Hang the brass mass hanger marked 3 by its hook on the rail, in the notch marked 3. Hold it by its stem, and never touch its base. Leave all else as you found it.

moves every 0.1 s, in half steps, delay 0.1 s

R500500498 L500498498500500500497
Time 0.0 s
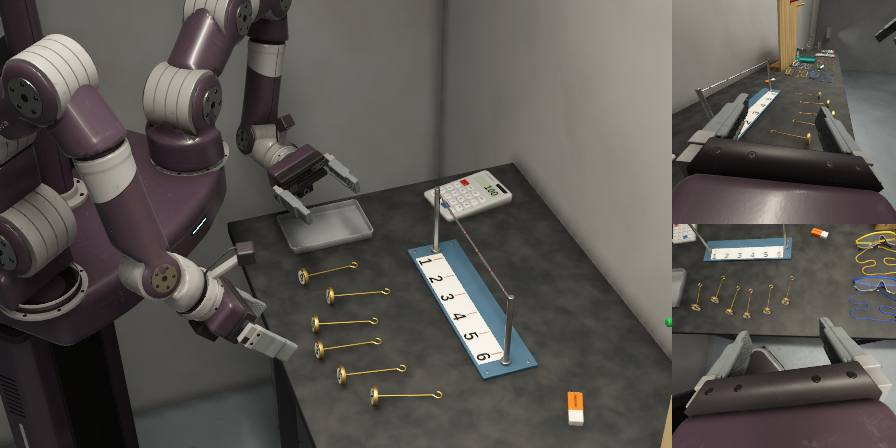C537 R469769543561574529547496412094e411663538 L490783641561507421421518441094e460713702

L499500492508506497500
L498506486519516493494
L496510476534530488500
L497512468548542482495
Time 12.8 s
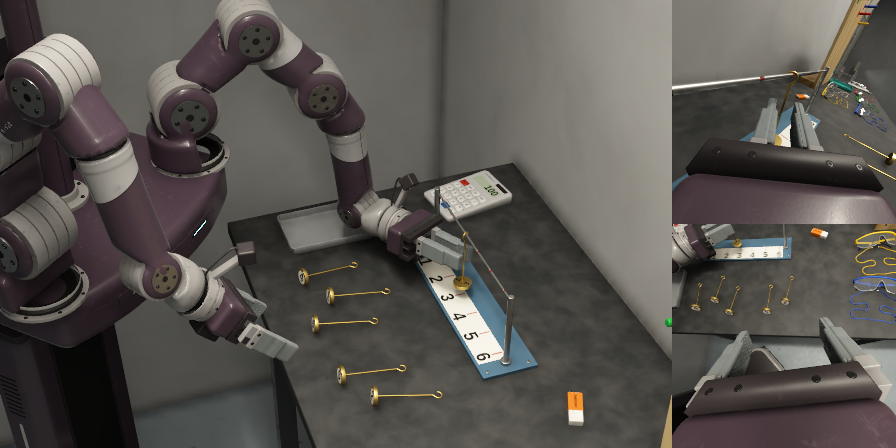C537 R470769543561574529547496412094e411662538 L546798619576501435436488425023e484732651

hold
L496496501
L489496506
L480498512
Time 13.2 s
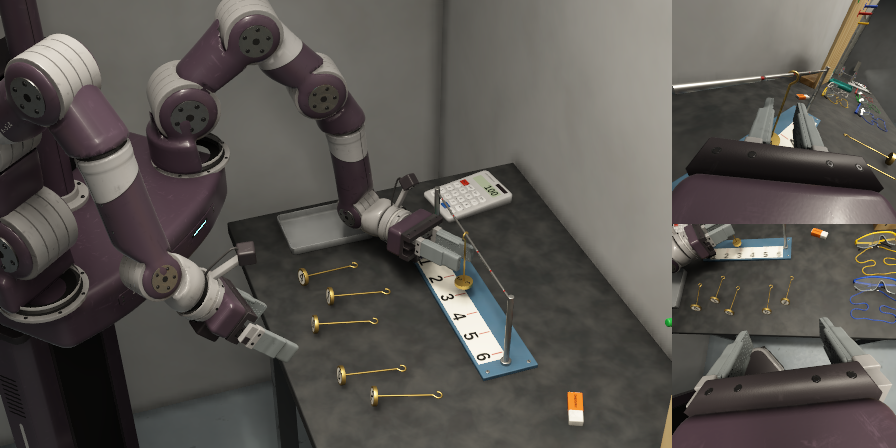C537 R470769543561574529547496412094e411662538 L545798619576501435436488425030e483732652

L469498509503502504500
L462494502508504509505
L453488496515504514500
Re500502500 L441484490517504517515e489428504
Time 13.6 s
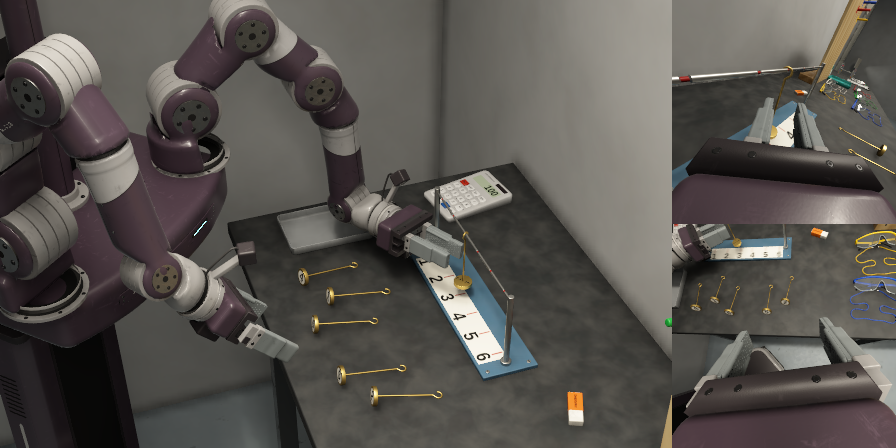C537 R470769543561574529547496412094e412662538 L539797621575506434435488425035e480725654

L441476488520502521500
L449472486520502523515
L453472484520502523500
R498498498 L455472485520502523506
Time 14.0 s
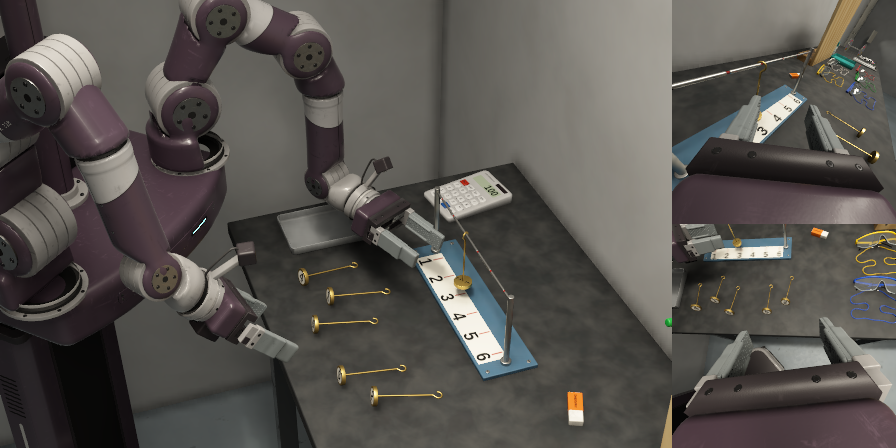C537 R470769543561574529547496412094e412662538 L528793618572527436437488424065e475707652

L463476488515502518500
L474482492510502512500
L487492496
L496496499
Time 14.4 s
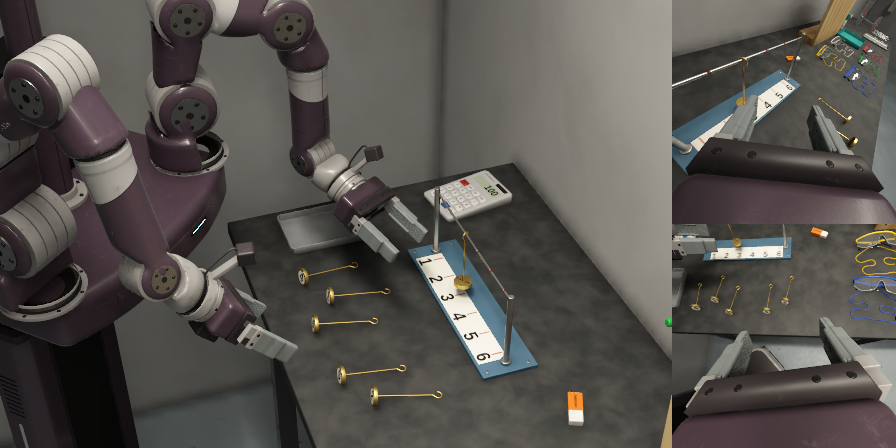C537 R469769543561574529547496412094e411662538 L521788616568541439438489423071e471697648

L500498500500500500500
L500498500
hold
hold
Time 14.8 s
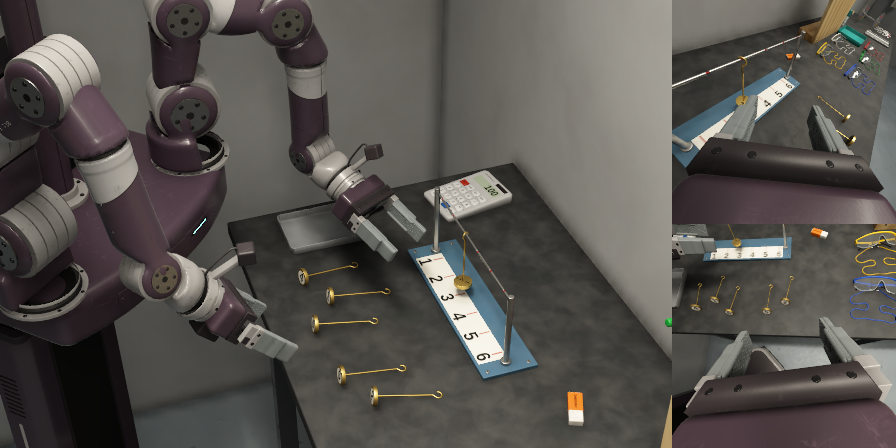C537 R470769543561574529547496412094e411662538 L521788616568542439438489423071e471697648

hold
hold
hold
hold
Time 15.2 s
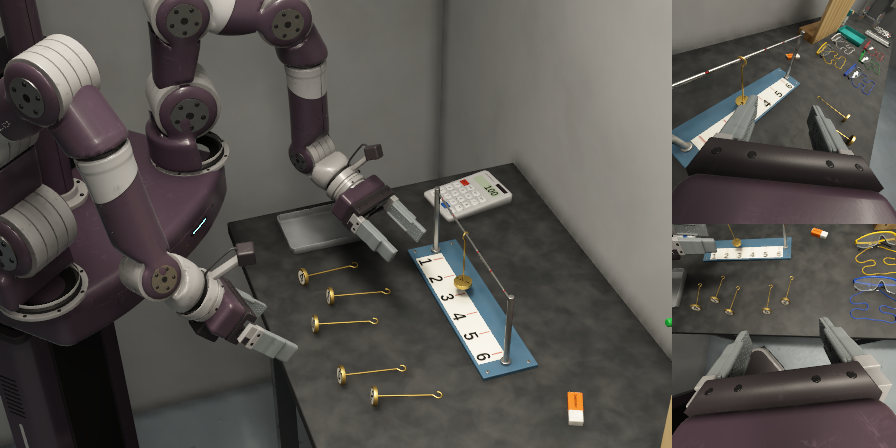C537 R470769543561574529547496412094e411662538 L521788616568542439438489423071e471697648

hold
hold
hold
hold
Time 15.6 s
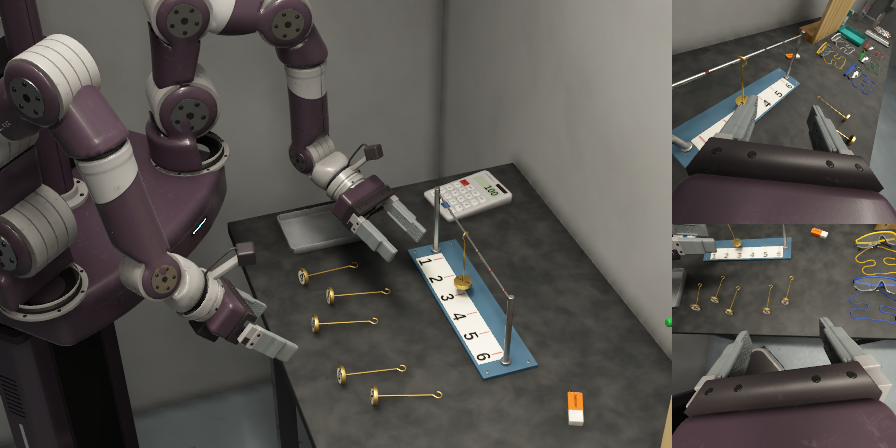C537 R470769543561574529547496412094e411662538 L521788616568542439438489423071e471697648

done
